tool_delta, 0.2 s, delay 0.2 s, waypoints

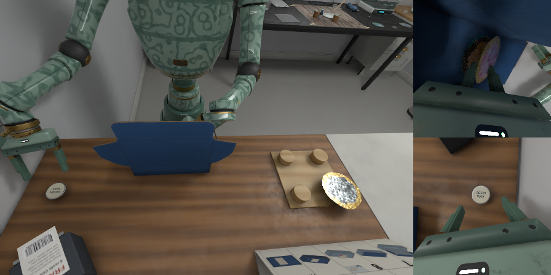R -427 522 252, 17 85 -49, -94 -1 -33, 84. L -61 533 374, -67 73 -12, -72 -68 -12, 27. Base. Camera 1395, 7 79 61, 100 -8 0

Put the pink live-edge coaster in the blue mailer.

R500500500 L500493504503500500524 B501500500
